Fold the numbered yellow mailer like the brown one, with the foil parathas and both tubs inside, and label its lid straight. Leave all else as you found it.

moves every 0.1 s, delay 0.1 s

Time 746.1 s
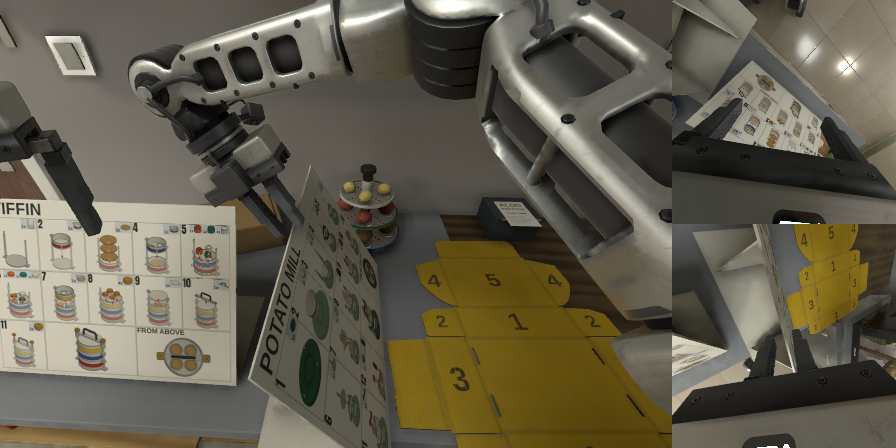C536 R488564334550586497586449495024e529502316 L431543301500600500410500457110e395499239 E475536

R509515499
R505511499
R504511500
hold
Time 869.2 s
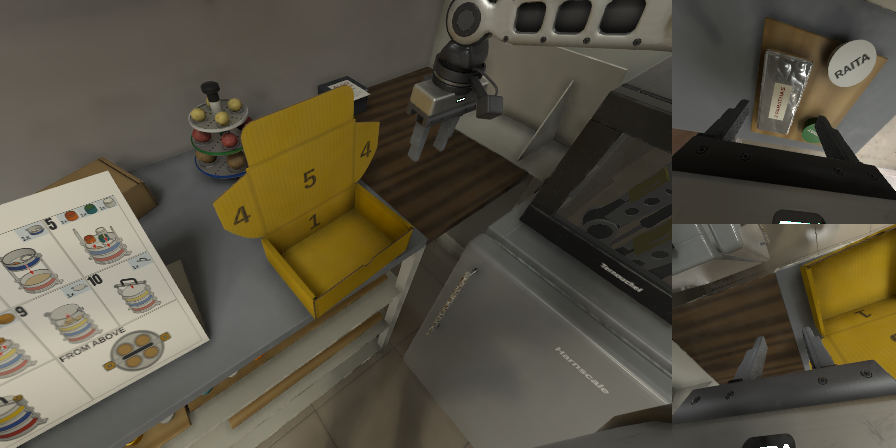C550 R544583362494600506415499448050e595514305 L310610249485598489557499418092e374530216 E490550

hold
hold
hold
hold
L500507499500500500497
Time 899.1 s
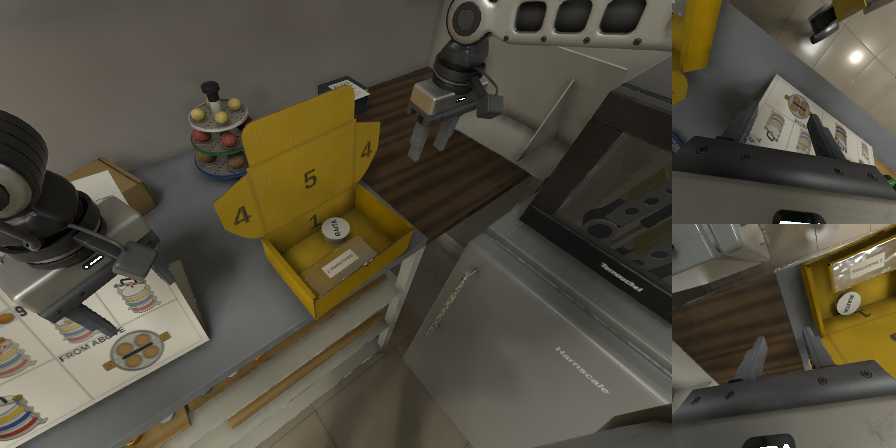C550 R544583362494600506415498448050e595514305 L440585289500600501446501416069e379527250 E490550

L449494479498494499500
L449495477499494500500
L450496475499494500500
L451497473499494499500
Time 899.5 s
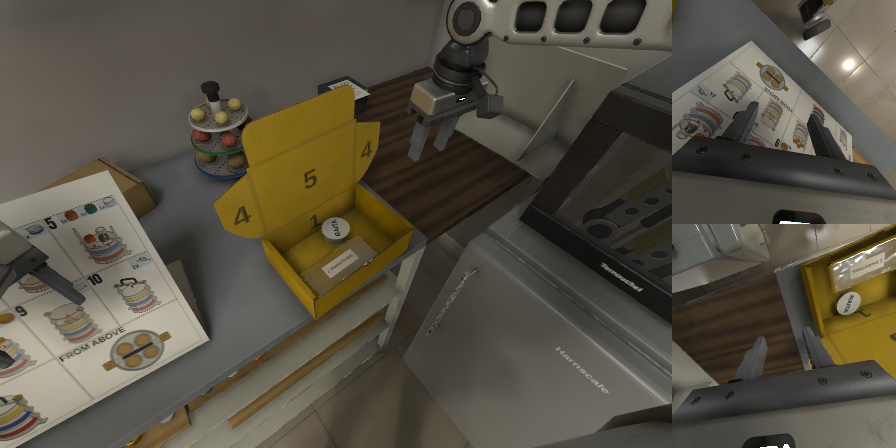C550 R544583362494600506415498448050e595514305 L418583279502600499454500411069e374527222 E490550

L453498471499494499500
L455500468500494500500e514503448
Re500501500 L457501465500494501500e518505451
L458502463500494502500e521505455
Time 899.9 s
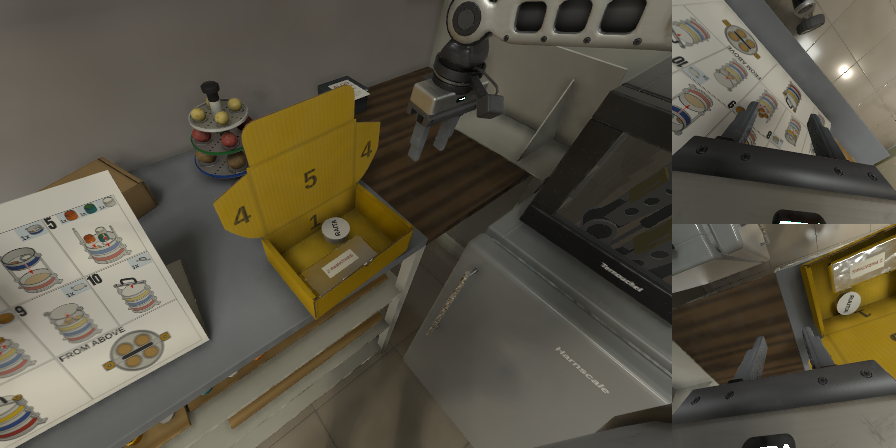C550 R544582362494600506415498448050e595514305 L397581266504600499462500408069e378527197 E490550

L460503462500494502500
L461504461500494501500
L461504461500494501500
L461506461500494501500e520501476
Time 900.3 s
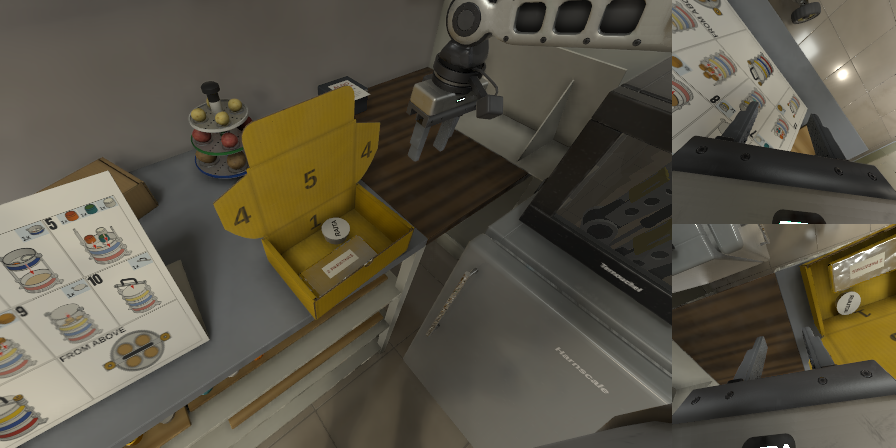C550 R544583362494600506415498448050e595514306 L380583250502600500471500404069e388529178 E490550

L460507462500494502500e517502481
L459507464500494502500e513503487
L457507466500495502503e508501492
L454510473500495504500e502500498
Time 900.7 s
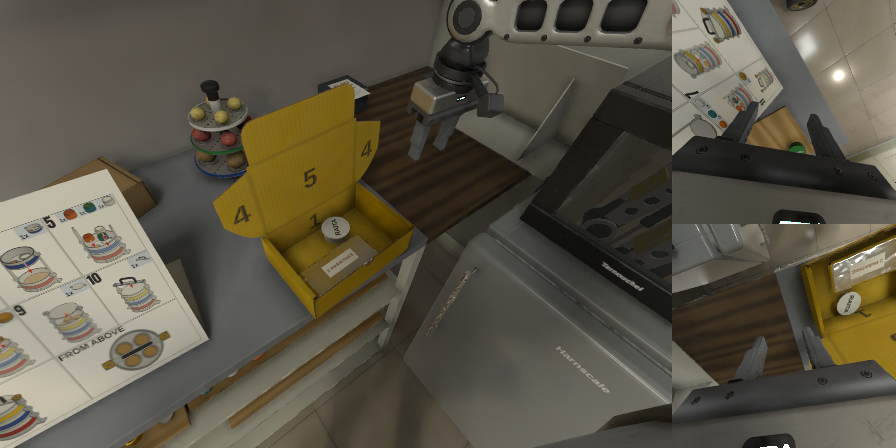C550 R544582362494600506415498448050e595514305 L362586233501600500479500402069e396529169 E490550

L451512479500494506500e497503503
L448514487501495507500e490505511
L448517492501496506504e486505516
L448520497501498507500e482504521
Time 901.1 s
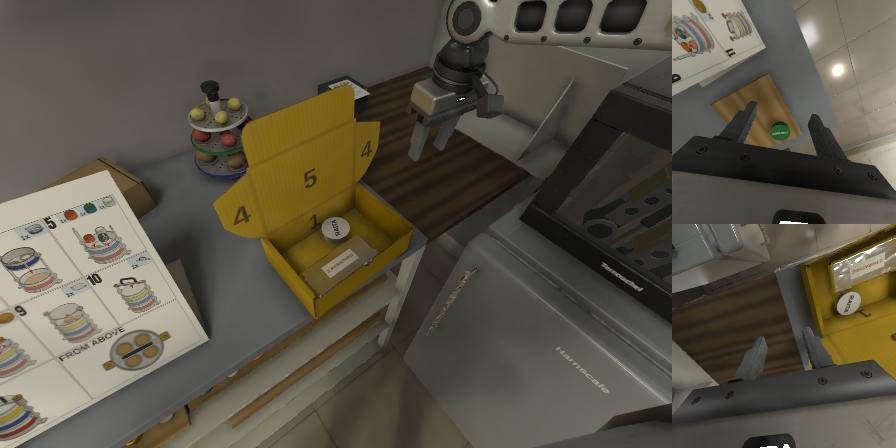C550 R544583362494600506415498448050e595514306 L341591223494600501487500401072e394531171 E490550

L449524500500500507500e482506524
L454529503500500507500
L459533506501500506500
L468530507501500505500
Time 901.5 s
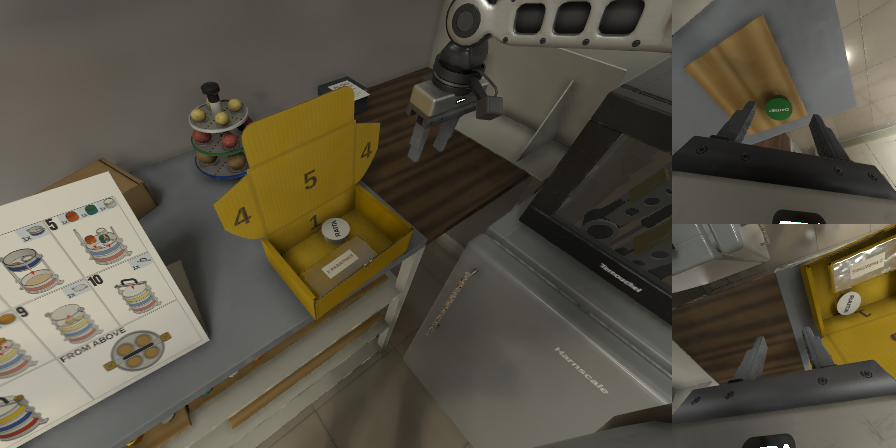C550 R544583362494600506415499448050e595515306 L320602222485599501489500401076e386533181 E490550

L478522507501500504500
L489511505500500503500
L496503503
hold
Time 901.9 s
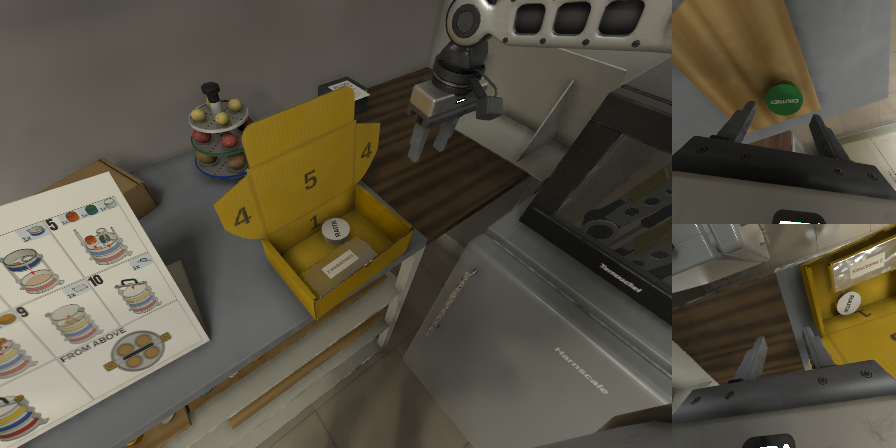C550 R544583362494600506415499448050e595515305 L310612223480598502489500401076e381535191 E490550

hold
hold
L500507500500500500497
L500515500500500500496
L500521501e498505507
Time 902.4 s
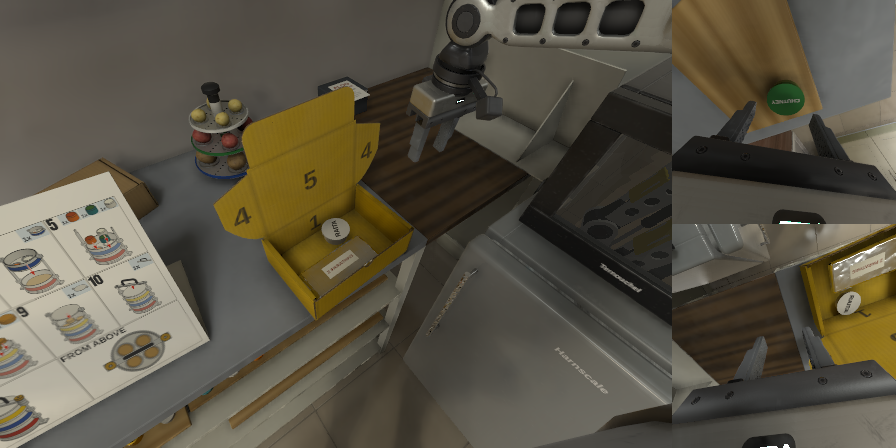C550 R544583362494600506415499448050e594515306 L309613224479598502489499401073e381535191 E490550

L500523501e497507509
L499520499
L499514500
L500507500500500500497
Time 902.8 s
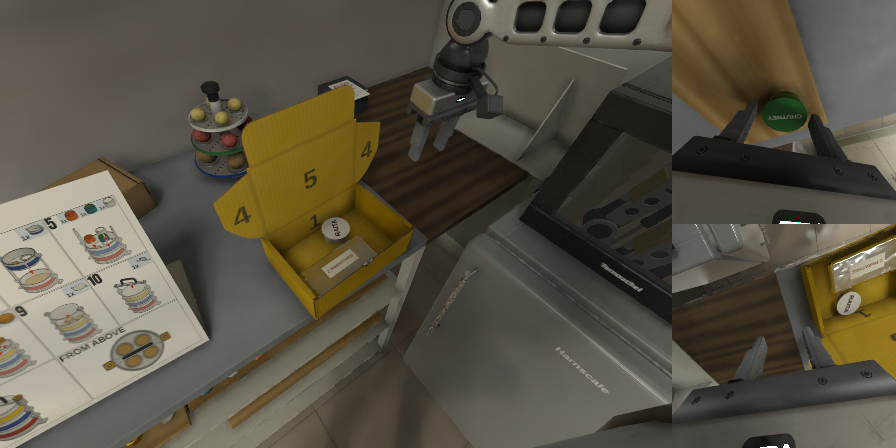C550 R544583362494600506415499448050e595514306 L309622224480598502489499401072e379536195 E490550

L500502500
hold
L500500500500500500497
hold
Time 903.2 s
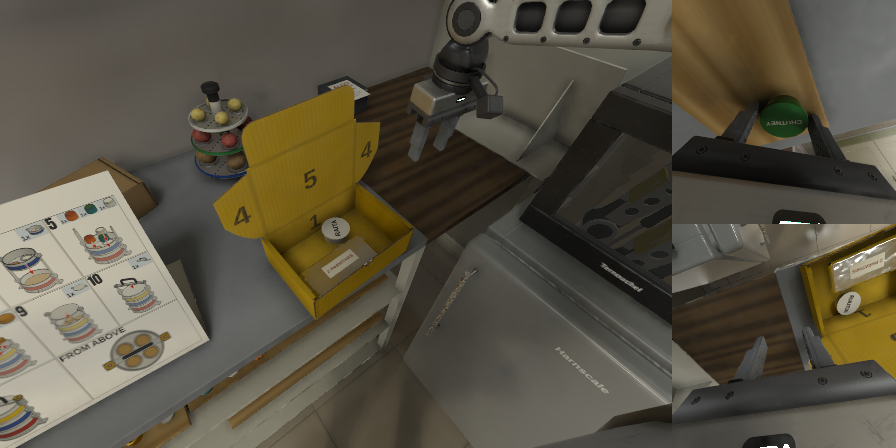C550 R544583362494600506415499448050e595514306 L309624224479598502489499401069e379537196 E490550

L500500500500500500497
hold
L500500500500500500497
hold
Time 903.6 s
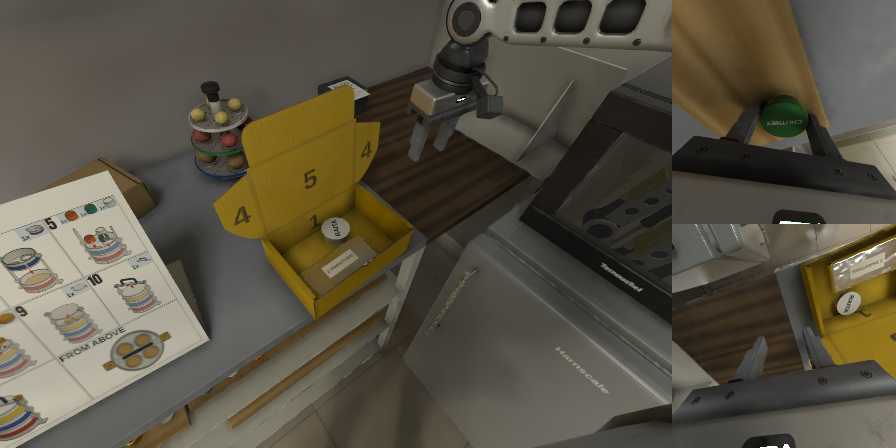C550 R544583362494600506415499448050e595514306 L309624224479598502489499401063e379537196 E490550

L500500500500500500497
hold
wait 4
L501485500
L503468500
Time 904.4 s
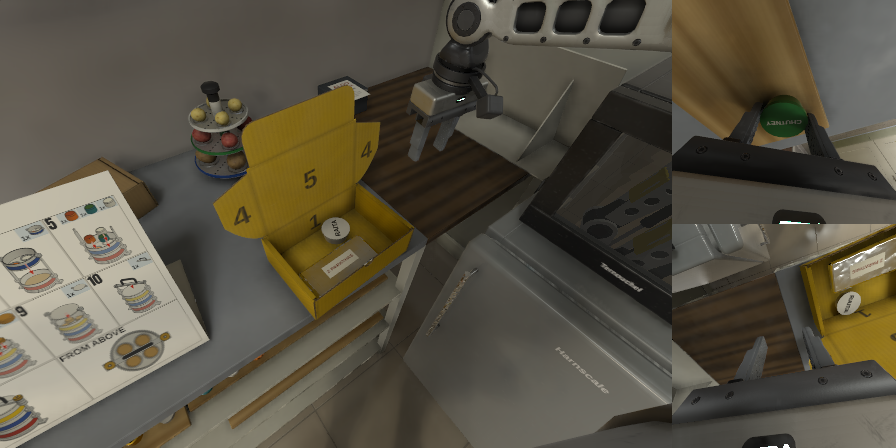C550 R544583362494600506415499448050e595514306 L309623223480598502489499401058e379537196 E490550

L509457499500500499500
L517454498500500497500e514495472
L529459497500500496500
L539466497500500496500
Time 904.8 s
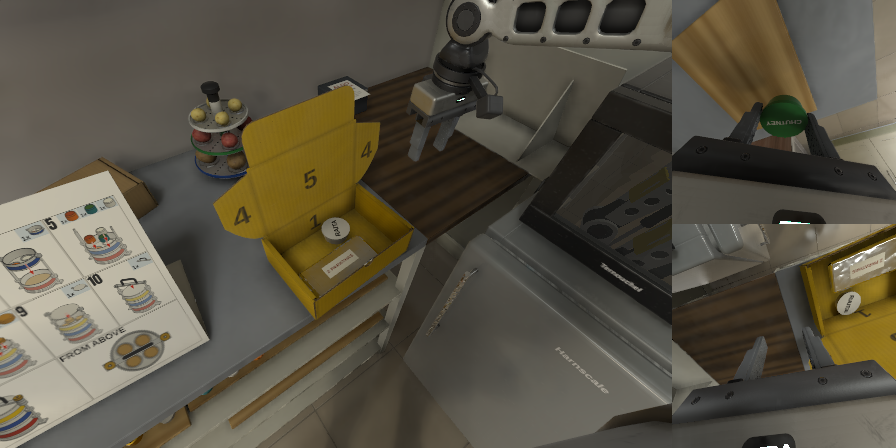C550 R544583362494600506415499448050e595514305 L315605223482598502489500401058e383534186 E490550

L545472498499500495500
L548476501499500494500e518496476
L550480505500501494500e518497478
Re499498500 L552483507500503494500e517497483
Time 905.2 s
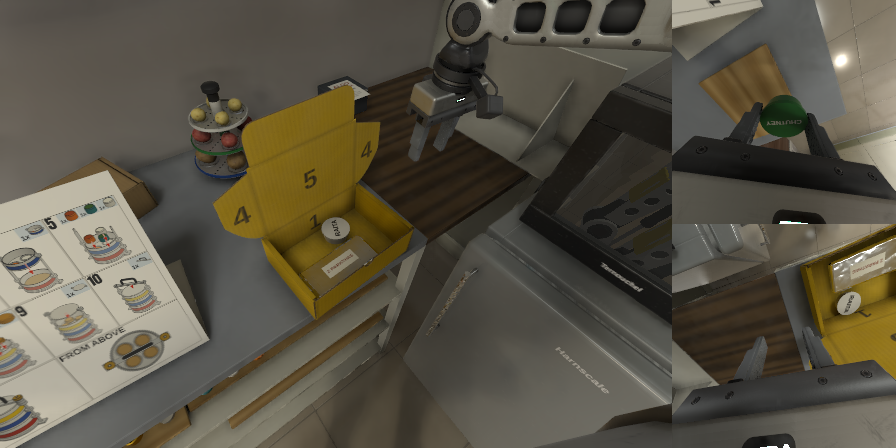C550 R544583362494600506415499448050e595514306 L334593223489599501489499401058e391530174 E490550

L552486512500505493500e511497489
L550488518500506493500e506497494
L547491524499506495500e500499500
L545491531499505497500e494501506
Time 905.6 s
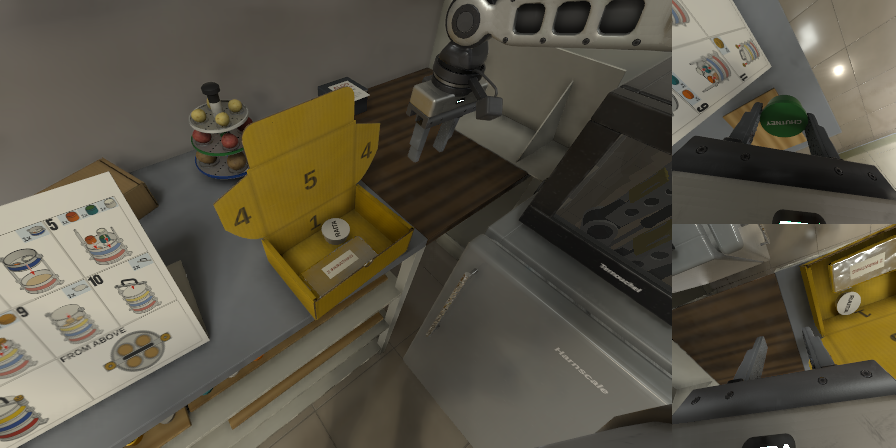C550 R544583362494600506415499448050e594514306 L356587228497600500481499402058e397529168 E490550

L542492536500506497500e488501512
L540493537501506497500
L539493538500506498500
L538494538500506499500
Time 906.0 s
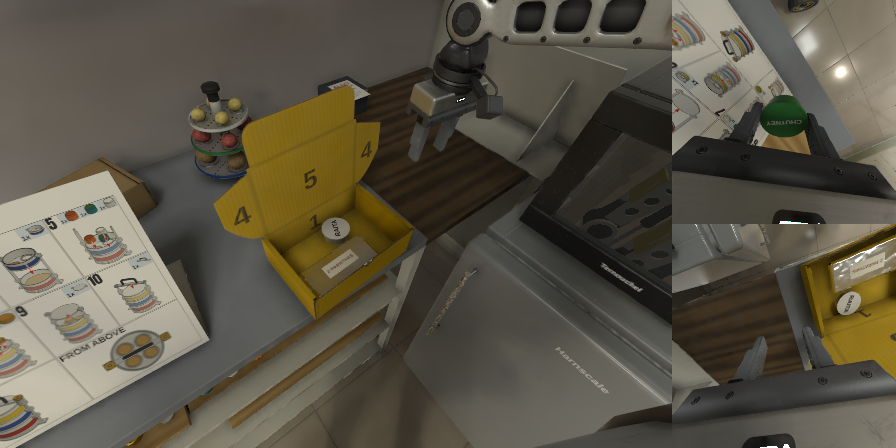C550 R544583362494600506415499448050e594514306 L373583244499600500473500404058e393529173 E490550

L538495538500506499500
L538495538500506498500e477501537
L539496537500506498500e478502542
L540497536500505499500
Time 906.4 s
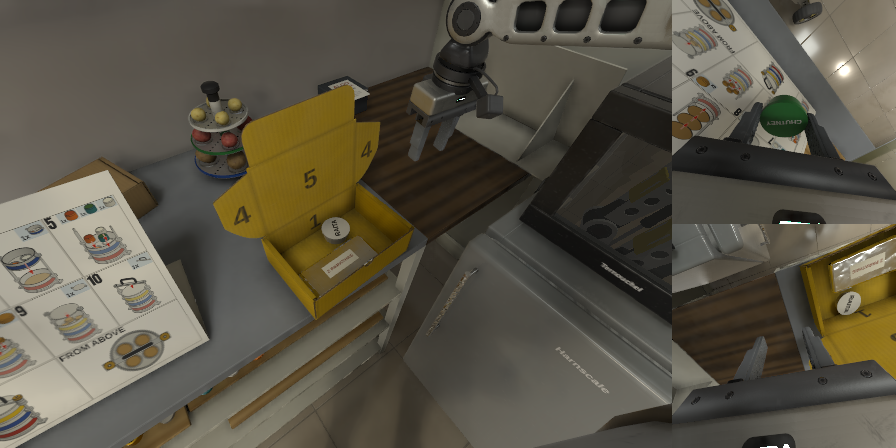C550 R544583362494600506415499448050e594514306 L390581260501600499465499406058e383528187 E490550

L542498533500505500500
L544500530501506500500
L545502528501506500500
L547504526501506500500
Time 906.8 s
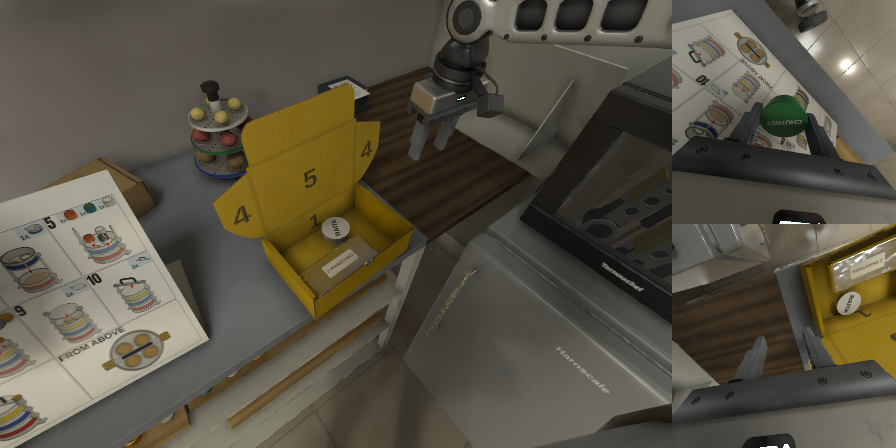C550 R544582362494600506415499448050e594514305 L408580274500600499457500410058e375527208 E490550

L548505524501506501500e498499559
L548505522501506501500e504498561
L549506521501506501500e510499562
L549507520501506501500e517501563
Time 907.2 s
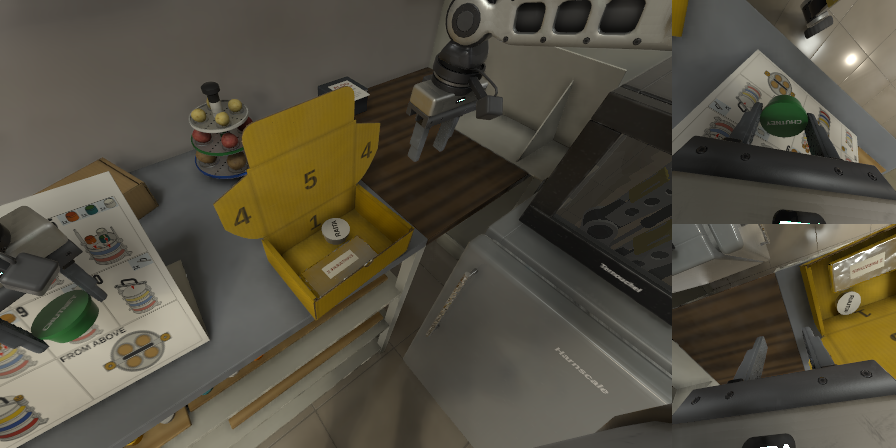C550 R544583362494600506415499448050e594514306 L429583284499600500449499414058e375528234 E490550

L549507518502506502500e523501561
L550509516503505503500e529502560
L551510514503506503500
L551511513502506503500
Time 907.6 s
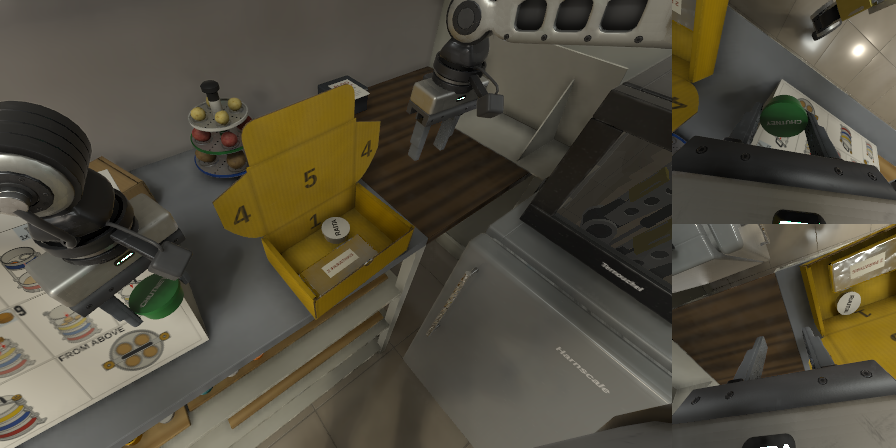C550 R544582362494600506415499448050e594514305 L451586292495600503442500419058e385527261 E490550

L549512515503506502500
L547513519503506503500
L545512525503506503500
L542511531504506504500
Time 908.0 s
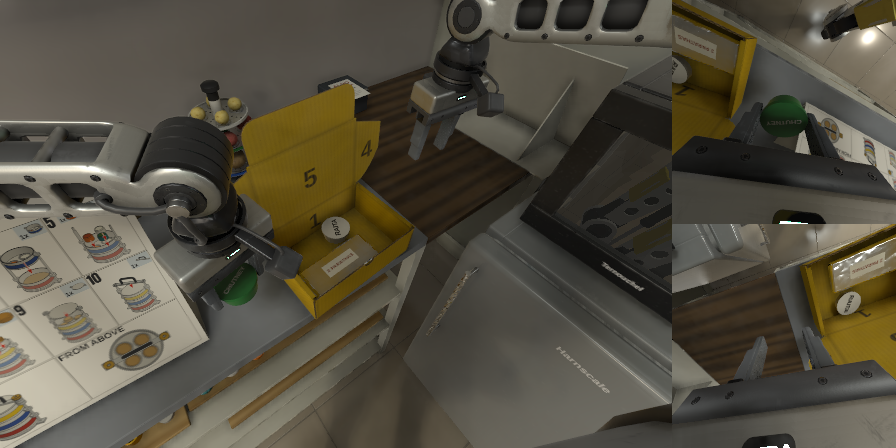C550 R544582362494600506415499448050e594514305 L472592300490599507435499424058e404530282 E490550

L539512535505506504500
L535513538505506504500
L527517541504506503500
L519519542502506501500
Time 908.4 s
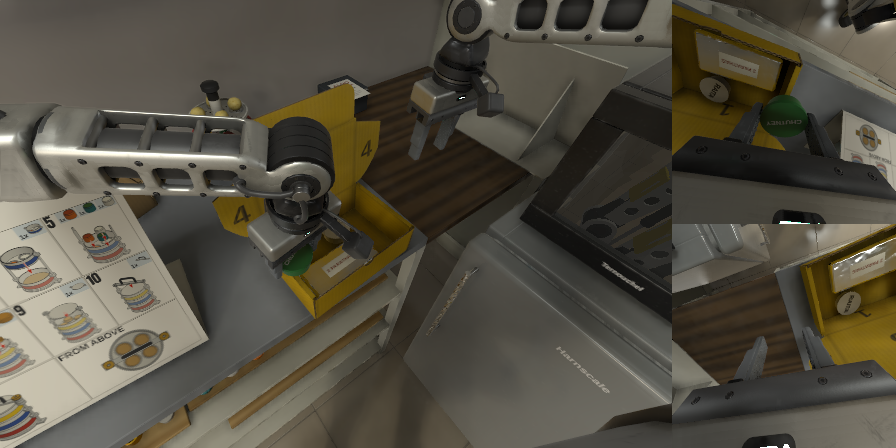C550 R544582362494600506415499448050e594514305 L488598315485598514429499430058e424533293 E490550

L509518536501506500500
L502514527501506500500
L499507515
hold
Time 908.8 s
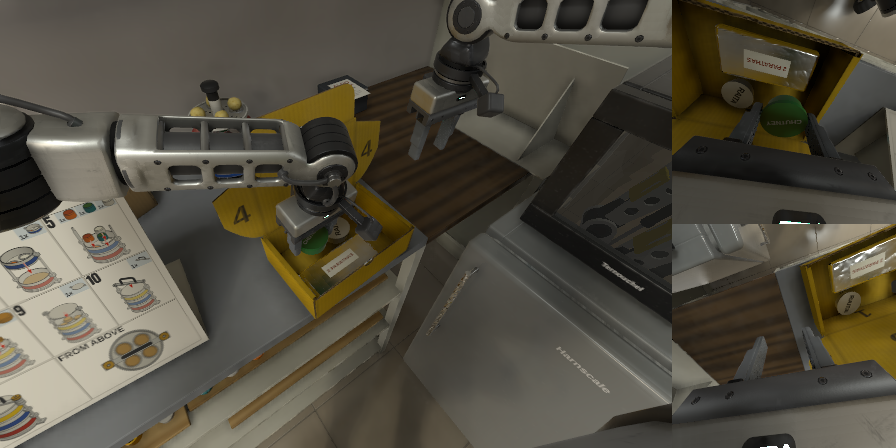C550 R544582362494600506415499448050e594514305 L492605329485597517423500436058e434536295 E490550

L499500500500501499500
hold
L500499500500500500500
L500499500
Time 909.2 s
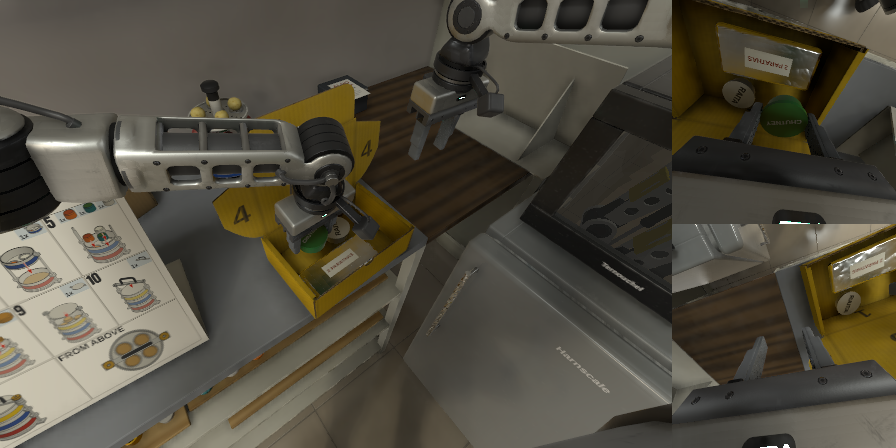C550 R544582362494600506415499448050e594514305 L492605329486598517423500437058e433537295 E490550

L499501501
L495510506
L491520511
L489530513
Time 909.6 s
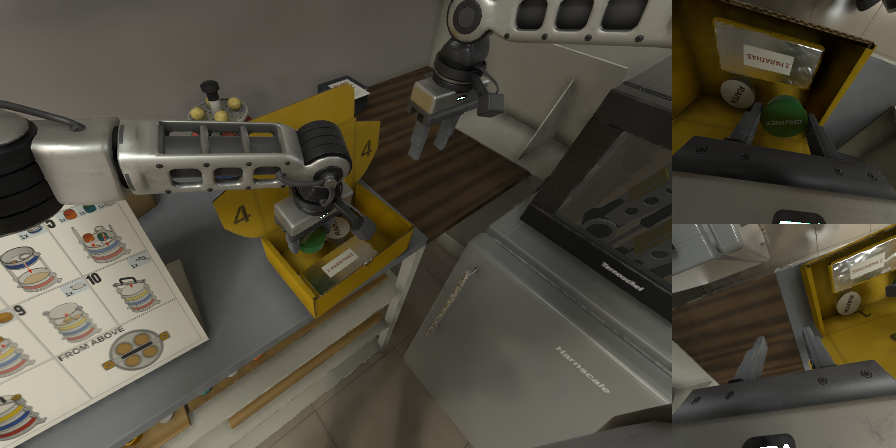C550 R544582362494600506415499448050e594514305 L491608331486598517423500436058e434537295 E490550

L489535513
L493532508
L498524503
L500514500
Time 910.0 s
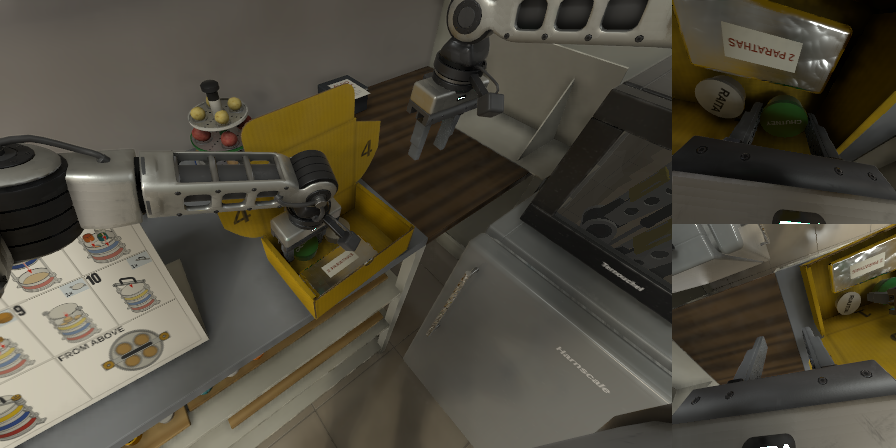C550 R544582362494600506415499448050e594514305 L487622335486598517423500436058e434544293 E490550

L500506500500500500510
hold
hold
hold
L500500500
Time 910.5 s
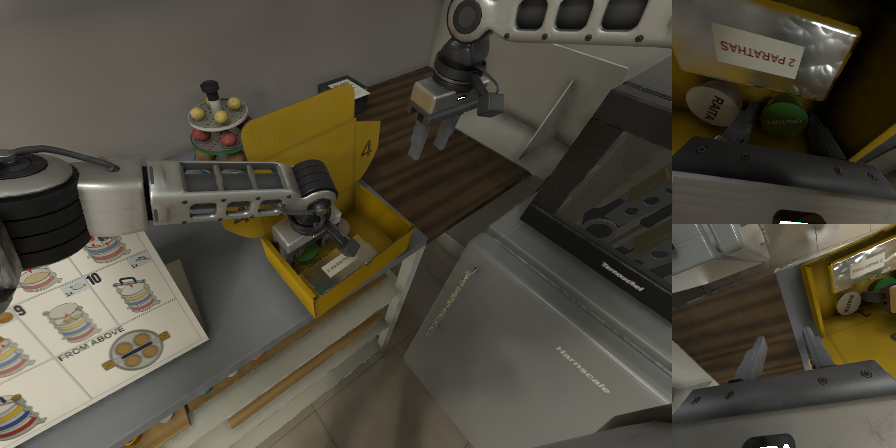C550 R544582362494600506415499448050e594514305 L487624335486598517423500436068e435547293 E490550

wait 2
L500486500
L500473500
L503467496
L506468491
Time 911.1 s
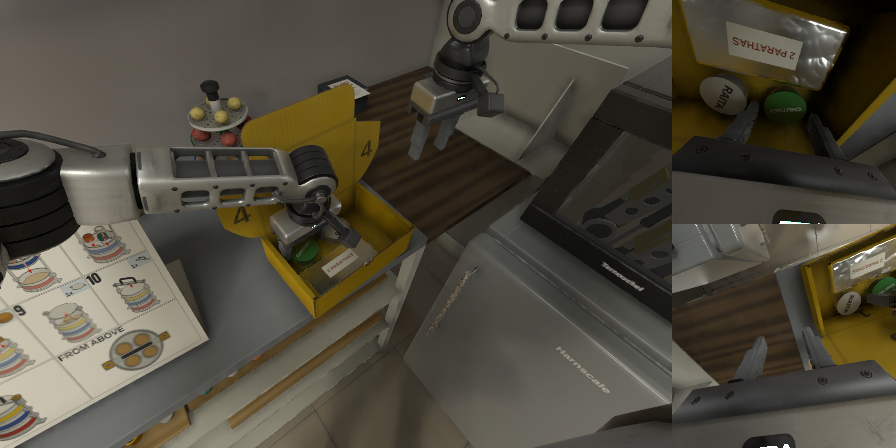C550 R544582362494600506415499448050e594514305 L487617335486598517423500436068e434543294 E490550

L507462486
L504458480498500499497
L498458474497500497496
L491462468496500497500
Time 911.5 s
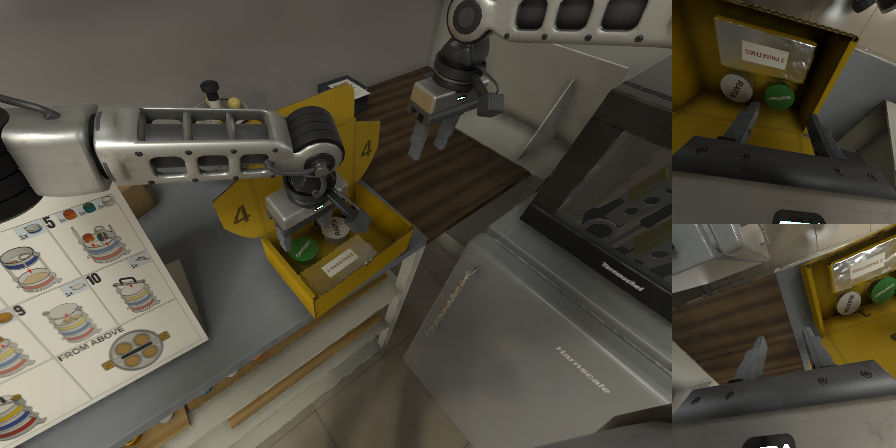C550 R544582362494600506415498448050e594514305 L489600328487598516423500436064e431535294 E490550

L485466464495500497497
L483470464495500497500
L486477470495499497497
L490483479496499497500
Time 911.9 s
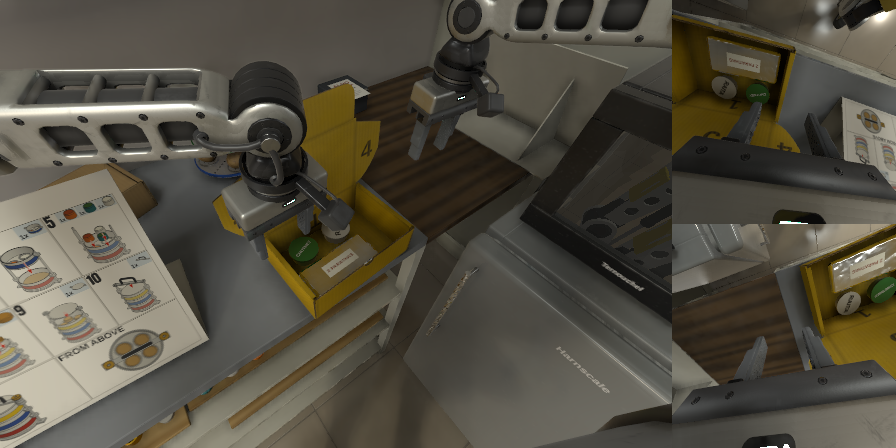C550 R544582362494600506415498448050e594514305 L483586313492599510423500437058e419528291 E490550

L495491489497500498497
L498498496
L500501500499500500497
L500501500
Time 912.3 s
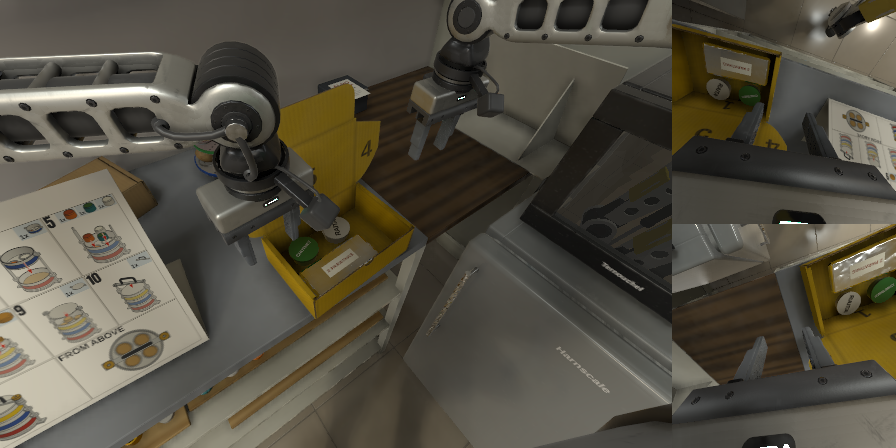C550 R544582362494600506415498448050e594514305 L481582309495600507423500436052e414526288 E490550

B500500501
B500500511
B500500528
R498500500 L499500500 B500500543
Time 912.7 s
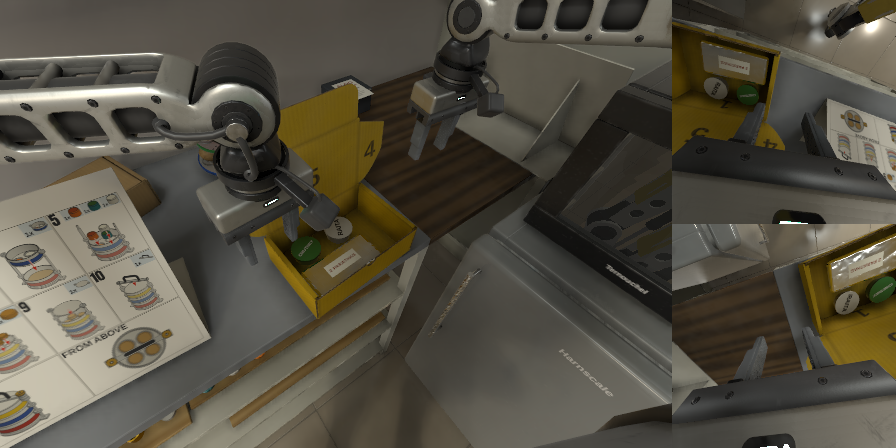C550 R544582362494600506415498448050e595514304 L481582309494600506423500436052e414526289 E490550

L498500500500500500497 B500500546
B500500536
B500500517
R503500500 L502500500
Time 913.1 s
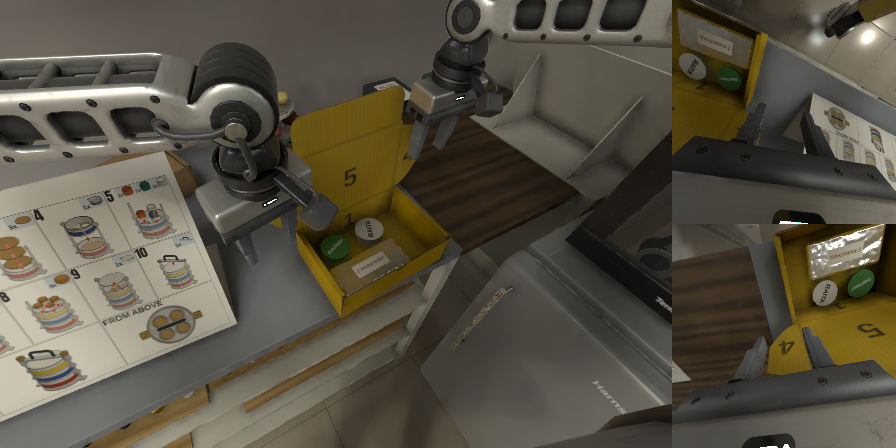C550 R544582362495600506415499448050e595514305 L481582309495600506423500436049e415526289 E490550

R502500500
hold
hold
hold
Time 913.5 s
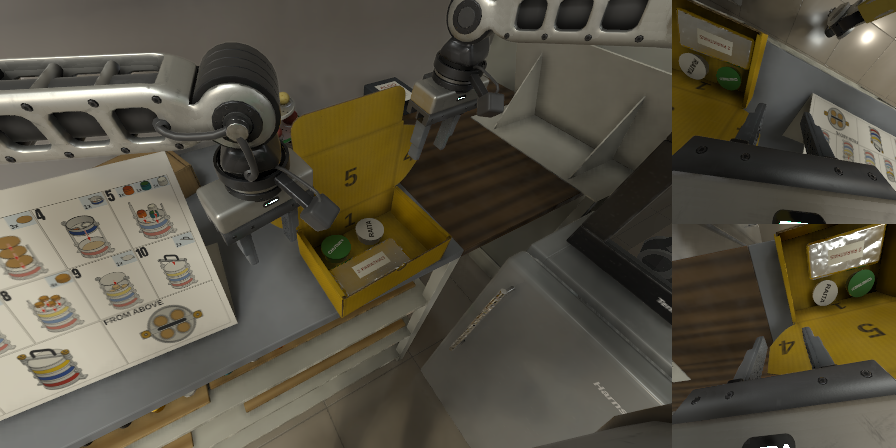C550 R544582362494600506415499448050e594514305 L481582309494600506423500436049e414526288 E490550

hold
R505489494
R509478489
R505471490500502500500
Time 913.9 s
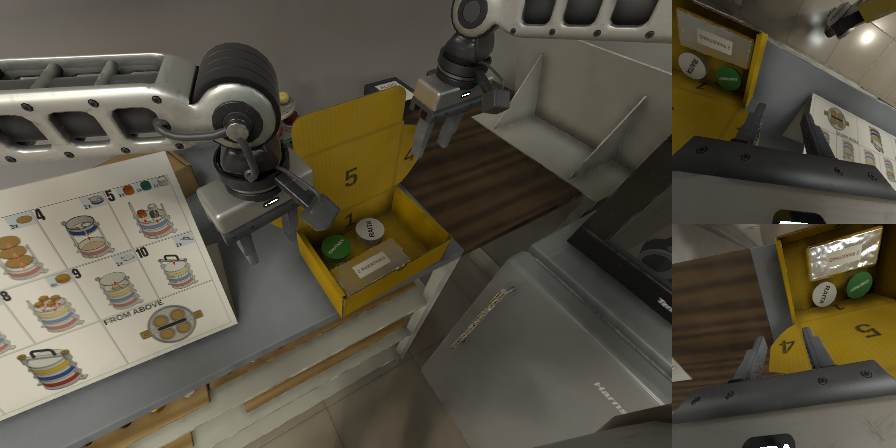C550 R545579360494600507415499448050e596513304 L481583309494600506423500436049e414526288 E490550

R498468493500504500504
R493461494501504501500
R490455493501504501500e497479495
R486453494500504501500
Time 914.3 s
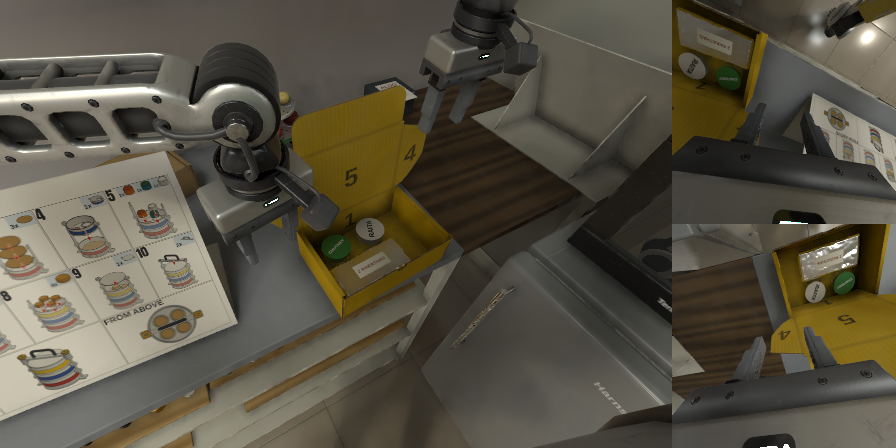C550 R544563357494599508412498452054e599508301 L481583309494600506423500436049e414526288 E490550

R479458498500504500504
R467474506501504500500
R460490513501504500500
R464501513500504501500
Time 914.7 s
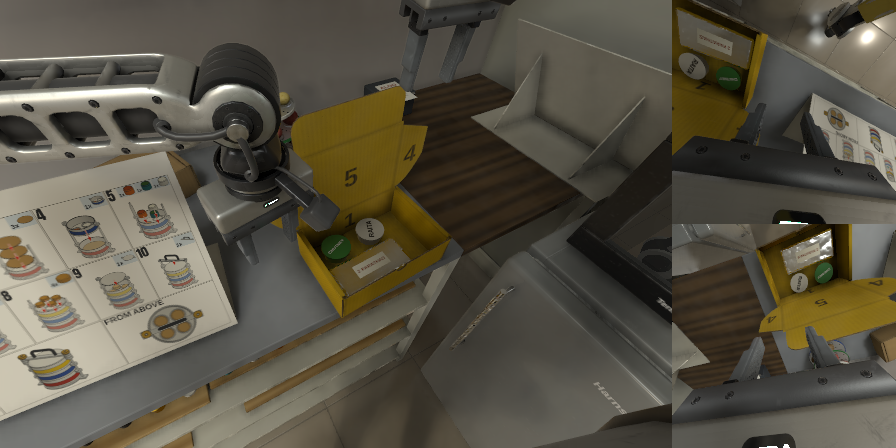C550 R533549358494599510409498458058e591500303 L481583309494600506423500436049e414526288 E490550

R474505510501504501500e477498509
R487509505501503501500e489499504
R498511499
R507512490
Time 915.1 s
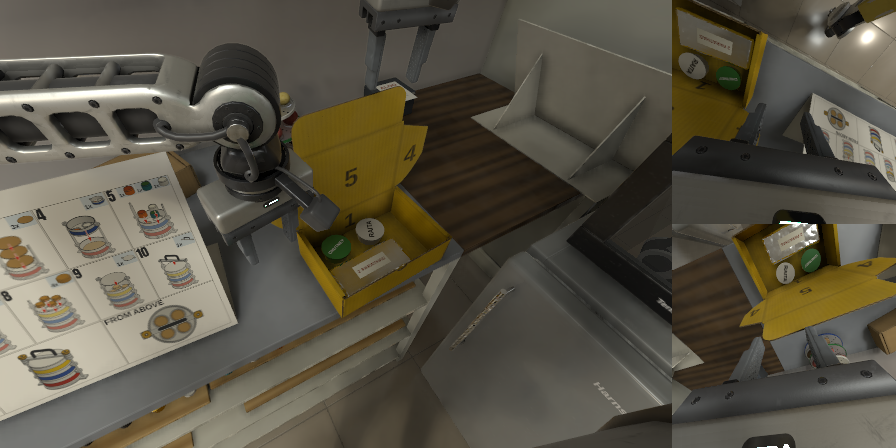C550 R523551361493599510407498462058e581499307 L481583309494600506423500436049e414526288 E490550

R513511482
R514512477
R514516477
R512522480
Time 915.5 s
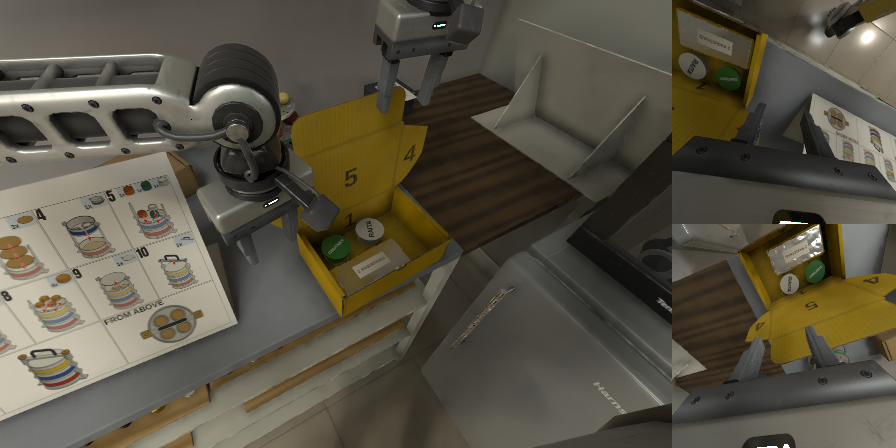C550 R528557353493599511407498462058e589501304 L481583309494600506423500436049e414526288 E490550

R510526485
R506526490e509507497
R504525494
R501522498
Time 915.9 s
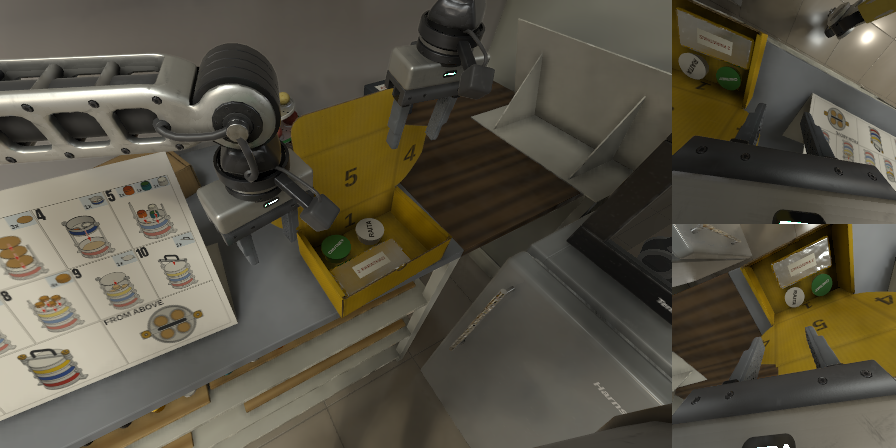C550 R532568347493599511407498462058e596504302 L481583309494600506423500436049e414526288 E490550

R500520501
R498518504
R498516504500499500500 L499500500500501500487
R504508492499496499500 L496499502499503499500
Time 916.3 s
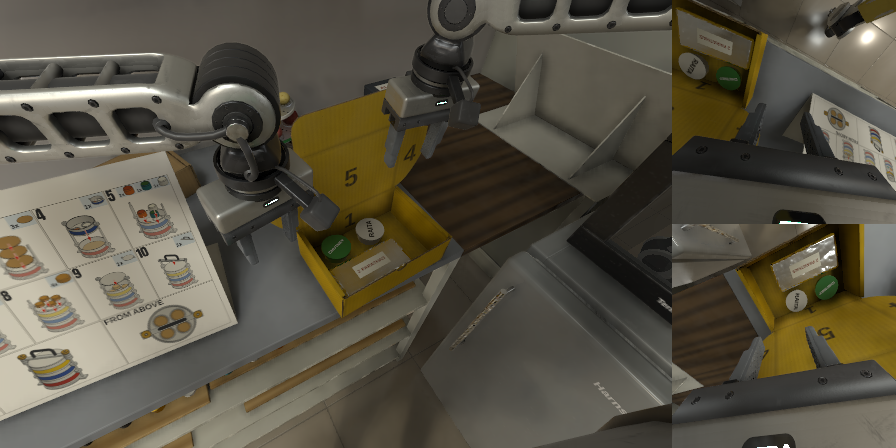C550 R532576348493599510407498462058e596508303 L481582309494600506423500436049e414526288 E490550

R515500480498494498491 L492498505498506499474
R531496482498492498500e526499481 L488497507498507499500
R544497493498492498476e529502478 L486497509498507499478
R547499510498492498500e522505483 L486497511498507499500
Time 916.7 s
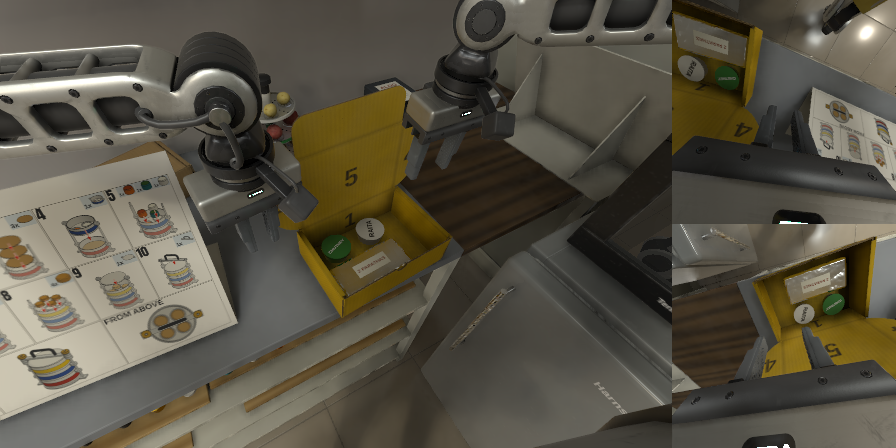C550 R541576342495600507412499453035e602509300 L477581311496600504418499443007e411526287 E490550

R546500524497492498483 L487498511498507499500
R543501532497492498500 L488500513498507499500
R537502536498492498484 L489501515499508498500
R519505541498491498500 L492503516499508498500
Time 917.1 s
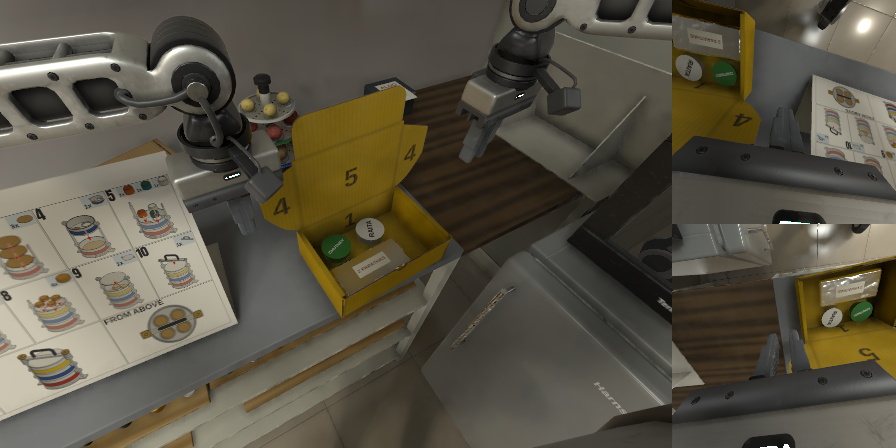C550 R561577352497600503418499443001e608512295 L472581316499600501412499453000e408526285 E490550

R498507546498491498500 L494504516498507499500
R479511545498492497500e449506536 L495504517498507499500
R468513540498492497500e442508533 L496504517498507499500
R469511531499491498500 L497503513498507499500
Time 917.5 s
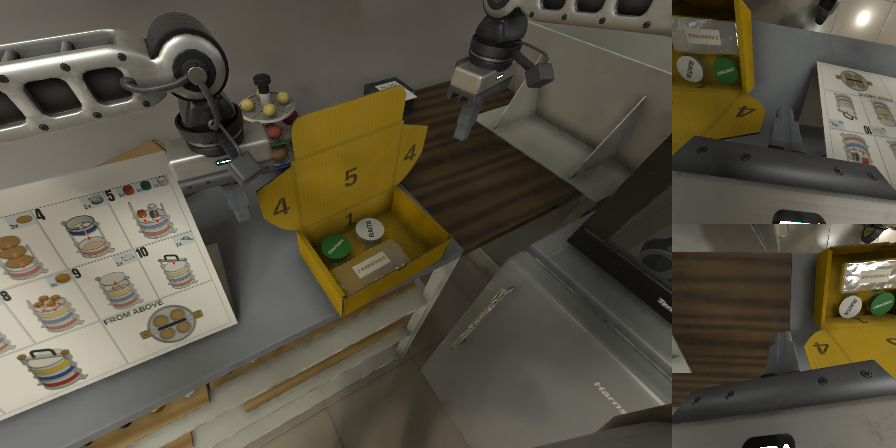C550 R559580371500600499425499433000e594514306 L469582323501600499407500463000e408528284 E490550

R477509522499492498500 L498503509499507499500
R487505511499495499500 L499501505
L500500502500502500500
hold
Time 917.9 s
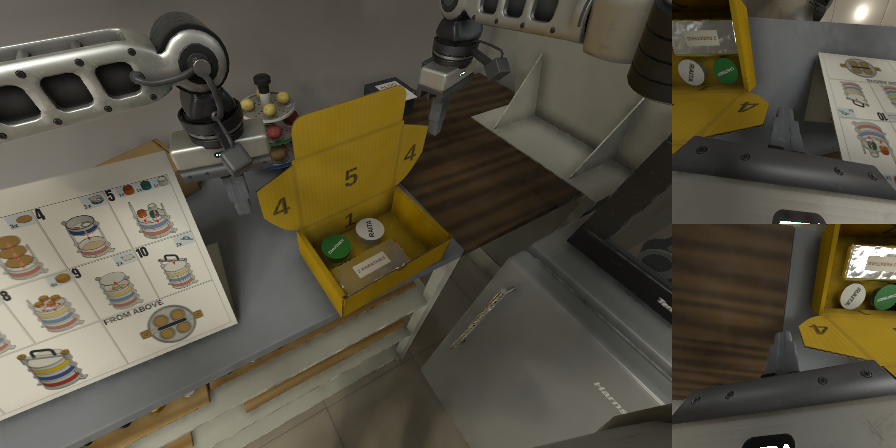C550 R551583379502600496432498427000e576519314 L468583327502600497405501470000e409529285 E490550

R500500500 L501500499500500500500
R500498501
R500486501 L499500500
R500471501
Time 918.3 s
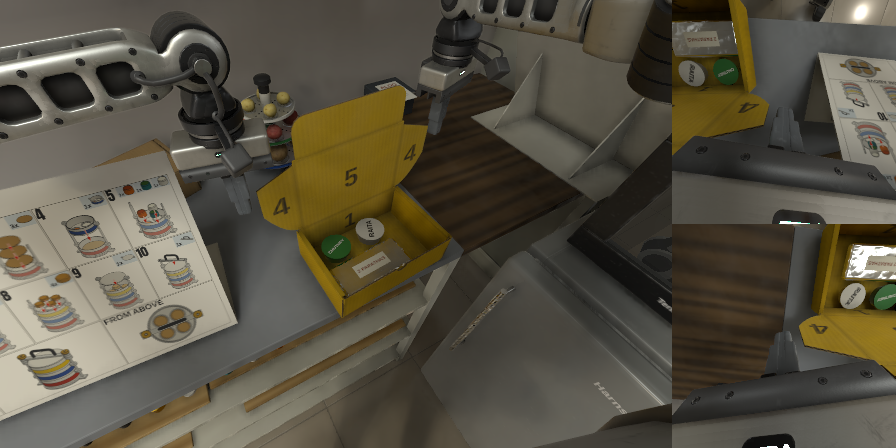C550 R551582379502600497432499427000e576519314 L468583327502600497404501471000e409529286 E490550

R500459502 L500500500
R500452503500501500500
R498449502501505501500e491476497
R494450500503509502500
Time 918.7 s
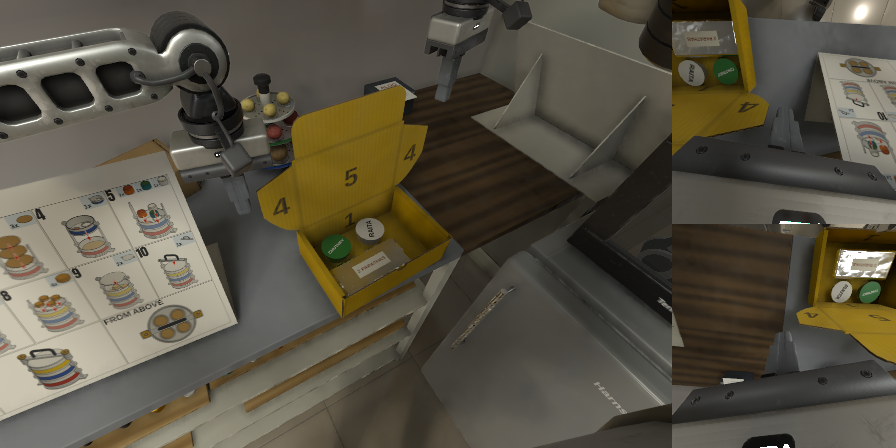C550 R551564380501600497431499428000e574513313 L468583327502600497404501471000e409529286 E490550

R482457495503511502500
R469468490503511502517
R458483486503511502500
R454495483503512503539e499489496
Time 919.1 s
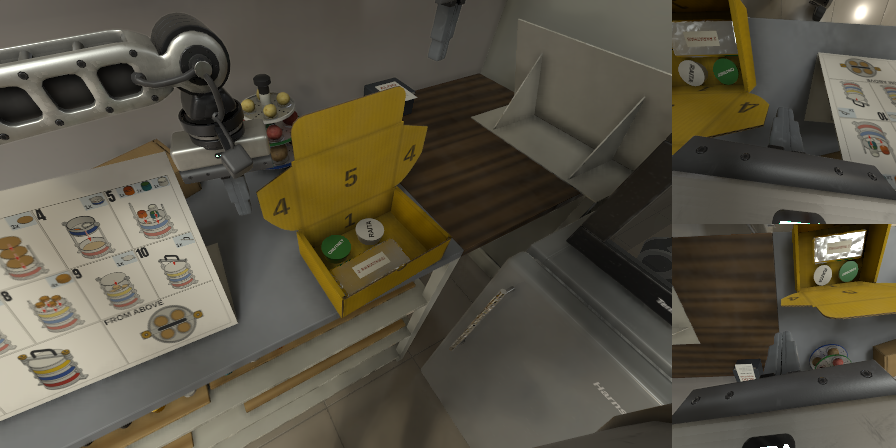C550 R541547377498600502420500440014e572504311 L468584327502600497404501471000e409529286 E490550

R453504480503512503500e498491497
R456507479503512503521e498493498
R465509481503512503500
R477509485503512503500
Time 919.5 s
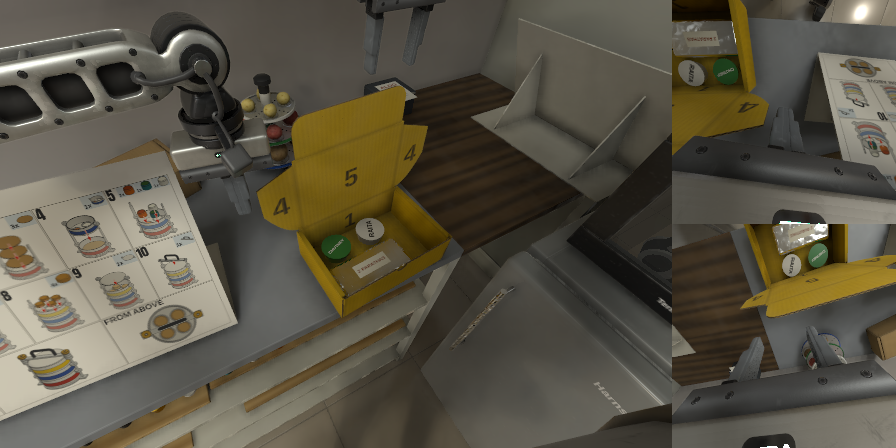C550 R521549368495600508411499455060e571499310 L468583327502600497404501471000e409529286 E490550

R490509489
R501508491
R507507489500501501500
R510506485
